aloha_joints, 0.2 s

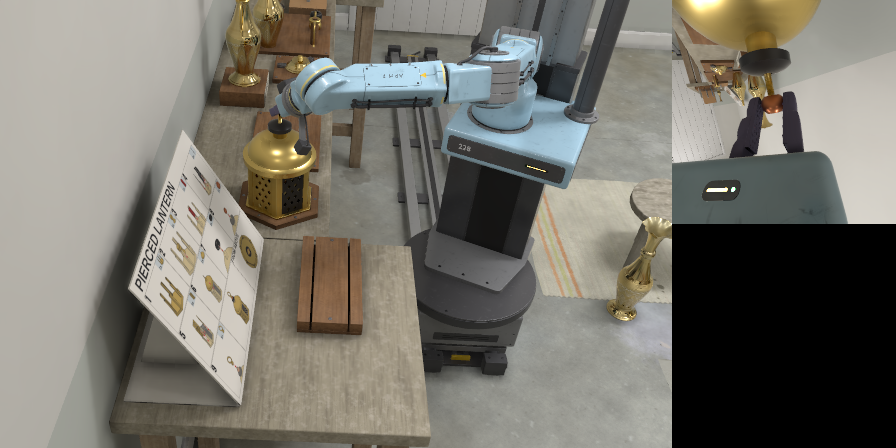R joints -10 73 -81 70 -134 -77 -87, 580 -362 243, -36 -68 -64, 88 -47 1, 23. Torso joints 495. Base. Camera 1686 245 986, -71 -30 -63, -43 90 6
[-0.168, 1.266, -1.421, 1.223, -2.336, -1.347, -1.523, 0.32, 0.495, 0.000, 0.000, 0.000]

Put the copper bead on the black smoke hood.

[-0.171, 1.283, -1.414, 1.236, -2.333, -1.326, -1.523, 0.19, 0.495, 0.000, 0.000, 0.000]
